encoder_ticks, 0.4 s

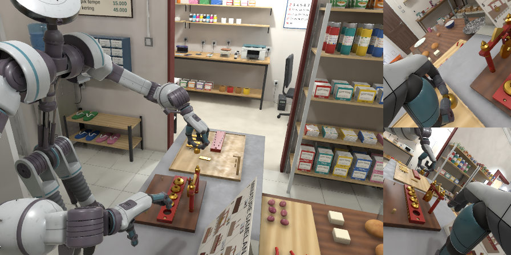R joints 22 50 -3 97 108 -66 -64, 620 -354 994, 22 43 -87, 37 79 48, 119, tips 21 -14 152, 30 130 154, 6 130 154. L joints 52 48 -47 121 37 -75 41, 639 152 999, 5 -2 -100, -96 27 -6, 0, tips 24 -44 133, 27 -71 135, 9 -55 79. Torso joints 544. Base. Camera 909 -969 1620, -24 88 -41, 96 28 4
2300,2621,2019,3153,3280,1294,1320,119,21,-14,152,30,130,154,6,130,154,2638,2592,1510,3423,2467,1197,2513,0,24,-44,133,27,-71,135,9,-55,79,544,0,0,2048

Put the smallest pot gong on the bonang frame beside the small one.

2299,2620,2019,3153,3280,1294,1320,119,21,-14,152,30,130,154,6,130,155,2697,2487,1469,3430,2433,1098,2555,0,26,-54,128,29,-62,130,9,-55,79,544,0,0,2048
